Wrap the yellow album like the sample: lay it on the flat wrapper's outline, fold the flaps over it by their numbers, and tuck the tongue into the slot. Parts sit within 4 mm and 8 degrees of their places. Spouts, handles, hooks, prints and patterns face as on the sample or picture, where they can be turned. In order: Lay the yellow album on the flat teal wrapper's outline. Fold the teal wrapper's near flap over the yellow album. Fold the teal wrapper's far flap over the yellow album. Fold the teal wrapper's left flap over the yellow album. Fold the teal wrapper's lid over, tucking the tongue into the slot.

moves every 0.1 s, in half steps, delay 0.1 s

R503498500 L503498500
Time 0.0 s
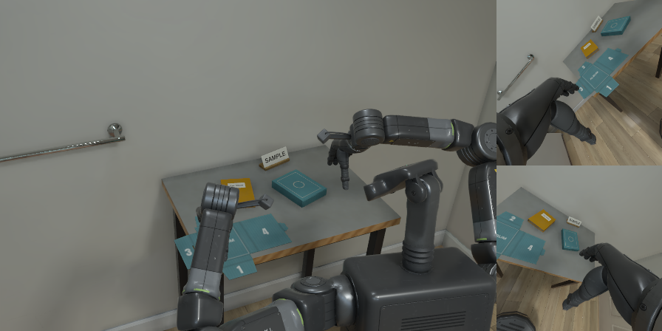C533 R565693542500600500483500599096t515488623i521606624m504606625r487607622l472604602e648659525 L489708489500600500517500401096t515512623i521394624m504394625r487393622l472396602e483693395

B502504504
B505514514
B510527528
B515539540
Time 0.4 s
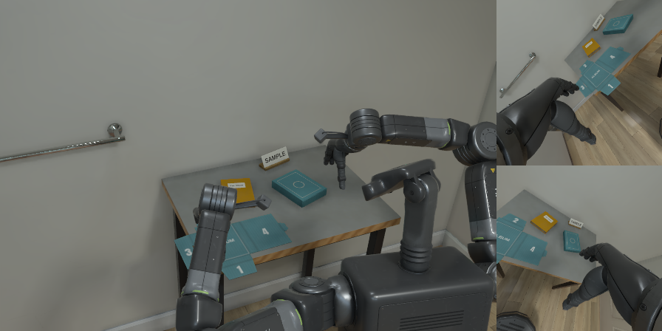C533 R561693541500600500481500598096t515488623i521606624m504606625r487607622l472604602e644659526 L485707486499600500519500402096t515512623i521394624m504394625r487393622l472396602e482693394

B518549550
B520555556
B520557557
B518552553
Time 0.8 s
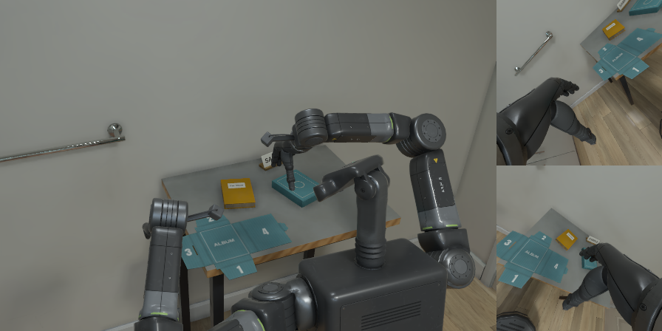C533 R517693537501600500464500593096t515488623i521606624m504606625r487607622l472604602e601659536 L452708470500600500535500407096t515512623i521394624m504394625r487393622l472396602e465693377

B515545546
B512534536
B508522523
hold
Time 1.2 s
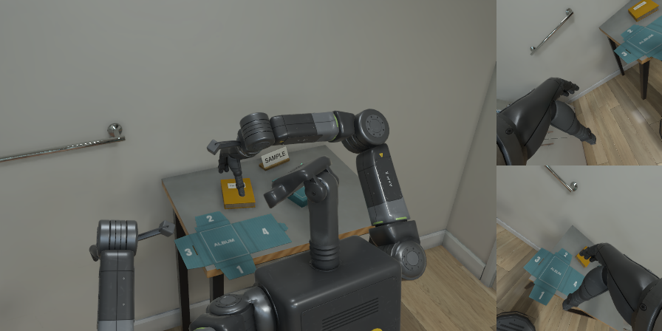C533 R492693530501600500455500589096t515488623i521606624m504606625r487607622l472604602e579659538 L434708457500600500545500411096t515512623i521394624m504394625r487393622l472396602e458693367

hold
hold
hold
hold
